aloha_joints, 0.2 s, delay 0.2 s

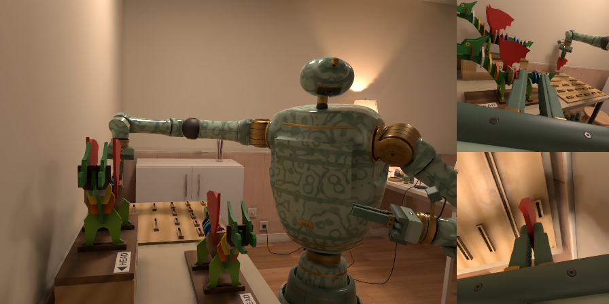R joints 98 79 -84 60 -128 110 -109, 447 -671 152, 4 -3 -100, 82 -58 5, 6. L joints -17 49 18 124 -49 60 -103, 388 245 213, 40 -90 16, -92 -40 1, 17. Torso joints 261. Base. Camera 1151 506 428, -75 -65 -12, -66 75 4
[-0.291, 0.849, 0.320, 2.160, -0.853, 1.049, -1.801, 0.15, 1.718, 1.376, -1.468, 1.041, -2.243, 1.913, -1.909, 0.05, 0.261, 0.000, 0.000, 0.000]

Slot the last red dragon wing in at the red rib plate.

[-0.291, 0.849, 0.320, 2.160, -0.853, 1.049, -1.801, 0.15, 1.764, 1.449, -1.423, 1.460, -2.315, 2.082, -1.655, 0.00, 0.261, 0.000, 0.000, 0.000]
